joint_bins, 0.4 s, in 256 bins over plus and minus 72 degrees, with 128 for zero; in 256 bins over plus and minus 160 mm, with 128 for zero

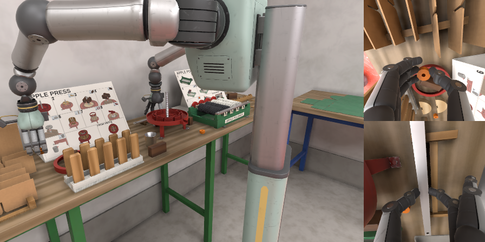R joints 81 46 -111 67 -63 4 133, 578 -415 34, 0 0 -100, 94 -34 0, 14, tips 0 -18 144, 23 88 141, 0 14 146, -23 83 142. L joints 94 26 -123 60 -64 18 -88, 656 287 113, 0 1 -100, 82 -57 -1, 19, tips 0 18 145, 23 -13 145, 0 -19 147, -23 -17 146. Torso joints 830. Base. Camera -154 772 499, 40 -85 -34, -90 -43 -1

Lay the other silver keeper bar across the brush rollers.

137 143 131 146 118 125 129 0 128 128 128 128 128 128 128 128 128 128 126 129 128 128 128 128 128 128 128 8 128 128 128 128 128 128 128 128 128 128 128 128 128 128 128 128
